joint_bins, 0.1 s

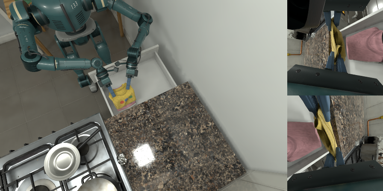R joints 95 4 -110 84 -137 65 6, 599 55 198, 77 6 -63, 63 2 77, 8. L joints 51 47 -52 101 61 -48 -73, 590 155 196, 63 -50 -59, -58 21 -79, 8. Torso joints 370. Base. Camera 984 56 1124, -31 17 -94, 44 90 2

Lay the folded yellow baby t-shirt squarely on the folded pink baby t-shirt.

126 127 127 127 126 127 129 14 126 128 127 127 127 131 127 14 128 128 128 128
